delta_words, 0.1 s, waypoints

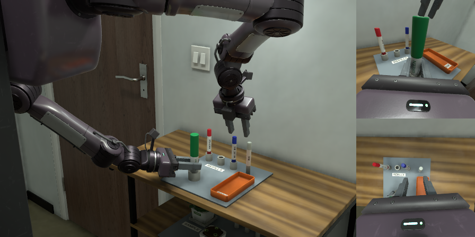R 174 472 1174, 21 92 32, 82 1 -57, 40. L 48 581 1176, 96 18 20, 20 1 -98, 23. Base. Camera 639, 0 34 94, 100 1 0

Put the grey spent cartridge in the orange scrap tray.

R right 24 down 13 away 8 cw 3 open 1 L right 0 tipnear 1 close 23 B500500500
